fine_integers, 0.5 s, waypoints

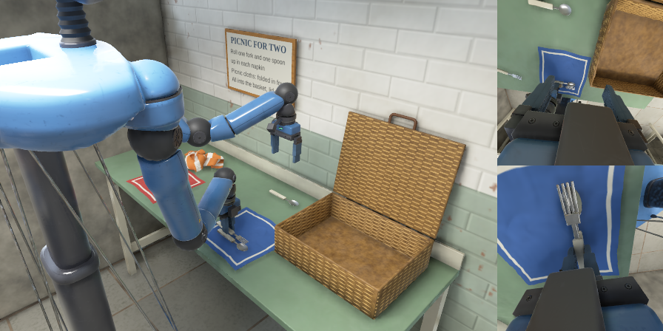R 433 17 872, 0 0 -100, -100 1 0, 17. L 633 -86 1155, 0 0 -100, 0 -100 0, 94. Base. Camera -274 -946 1772, 57 67 -47, 75 -66 -3
43306,1670,87224,22155,-22272,27,1713,63293,-8588,115521,-31413,0,4,9400,0,0,0

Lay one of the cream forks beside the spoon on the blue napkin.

43253,1684,86258,22174,-22272,46,1433,63265,-8571,115536,-31415,0,0,9400,-2,-10,-2
